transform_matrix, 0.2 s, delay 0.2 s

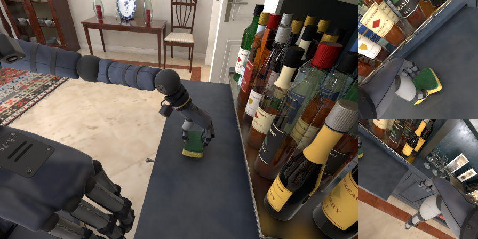R 587 -133 247, 0 0 -100, 100 0 0, 96, tips 15 -12 123, 21 106 124, 4 106 125, -13 107 122, -28 104 102. L 740 224 43, -1 0 -100, -100 7 1, 41, tips 16 -15 125, 21 -72 126, 4 -70 125, -13 -70 122, -27 -66 109. Camera 714 -244 497, -6 78 -62, 99 11 5
right matrix: 0.001 1.000 -0.001 0.587 1.000 -0.001 -0.001 -0.133 -0.001 -0.001 -1.000 0.247; gripper: 0.096; thumb: 0.015 -0.012 0.123; index: 0.021 0.106 0.124; middle: 0.004 0.106 0.125; ring: -0.013 0.107 0.122; little: -0.028 0.104 0.102
left matrix: -0.068 -0.998 -0.008 0.740 -0.998 0.068 0.000 0.224 0.001 0.008 -1.000 0.043; gripper: 0.041; thumb: 0.016 -0.015 0.125; index: 0.021 -0.072 0.126; middle: 0.004 -0.070 0.125; ring: -0.013 -0.070 0.122; little: -0.027 -0.066 0.109

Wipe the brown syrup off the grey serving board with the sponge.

right matrix: 0.000 1.000 -0.001 0.587 1.000 0.000 0.000 -0.133 0.000 -0.001 -1.000 0.248
left matrix: -0.068 -0.998 -0.002 0.768 -0.998 0.068 0.002 0.223 -0.002 0.002 -1.000 0.025; gripper: 0.026; thumb: 0.015 -0.022 0.125; index: 0.021 -0.068 0.125; middle: 0.004 -0.068 0.125; ring: -0.013 -0.068 0.122; little: -0.027 -0.065 0.109
